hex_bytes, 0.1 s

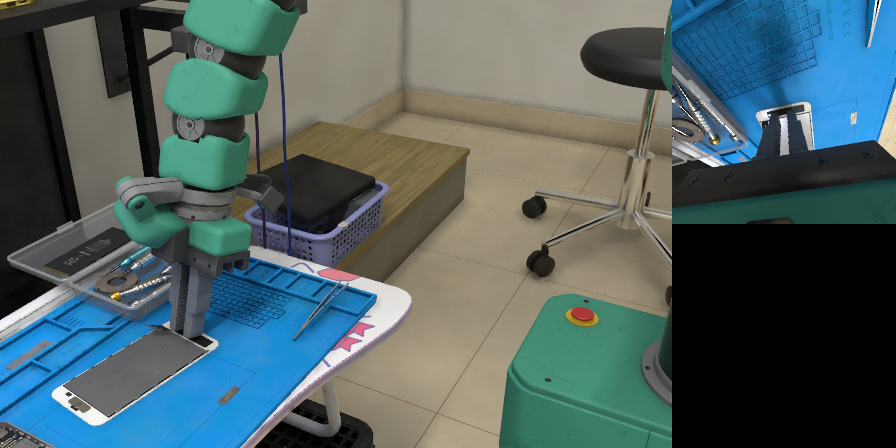R -164 441 626, -17 96 -20, 79 1 -62, 11. Camera 879, -1 46 89, 100 1 0

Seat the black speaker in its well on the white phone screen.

80380080E800800800EC3
